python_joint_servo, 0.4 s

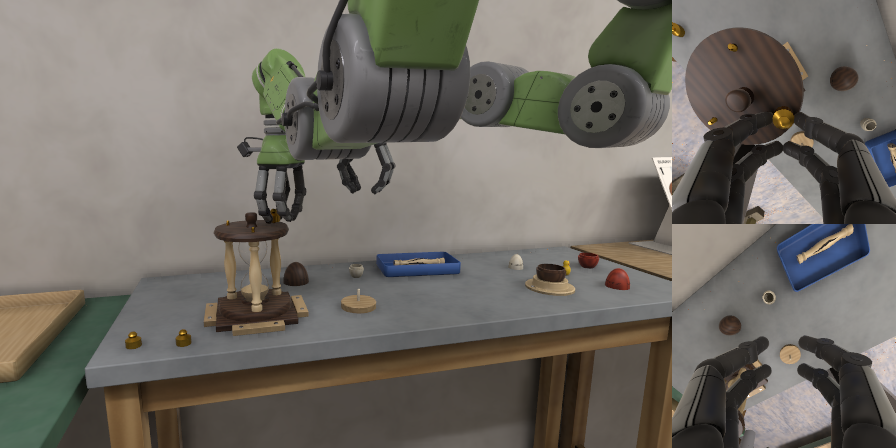R joints -2 15 72 26 120 148 -93, 592 -175 227, 0 1 -100, -82 -58 0, 32, tips 19 -24 146, 18 24 146, -18 24 146, -18 -23 146. L joints -18 27 43 43 60 -148 -161, 597 30 188, 0 1 -100, 50 -86 0, 21, tips 18 17 147, 18 -19 147, -18 -8 143, -18 7 143. Torso joints 823. Base. Camera -131 440 334, 79 -58 -20, -60 -80 -1
right.servo_j([-0.042, 0.267, 1.256, 0.446, 2.100, 2.582, -1.621])
right.gripper.move(0.032)
right.move_thumb(0.019, -0.024, 0.146)
right.move_index(0.018, 0.024, 0.146)
right.move_middle(-0.018, 0.024, 0.146)
right.move_ring(-0.018, -0.023, 0.146)
left.servo_j([-0.317, 0.463, 0.758, 0.751, 1.051, -2.592, -2.812])
left.gripper.move(0.021)
left.move_thumb(0.018, 0.017, 0.147)
left.move_index(0.018, -0.019, 0.147)
left.move_middle(-0.018, -0.008, 0.143)
left.move_ring(-0.018, 0.007, 0.143)
torso.move(0.823)
base.move(0.000, 0.000, 0.000)

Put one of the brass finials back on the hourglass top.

right.servo_j([-0.041, 0.264, 1.260, 0.447, 2.099, 2.584, -1.622])
right.move_thumb(0.019, -0.025, 0.146)
right.move_middle(-0.018, 0.023, 0.146)
left.servo_j([-0.319, 0.486, 0.822, 0.628, 0.992, -2.516, -2.404])
left.gripper.move(0.031)
left.move_thumb(0.018, 0.023, 0.147)
left.move_index(0.018, -0.023, 0.147)
left.move_middle(-0.018, -0.018, 0.145)
left.move_ring(-0.018, 0.019, 0.145)
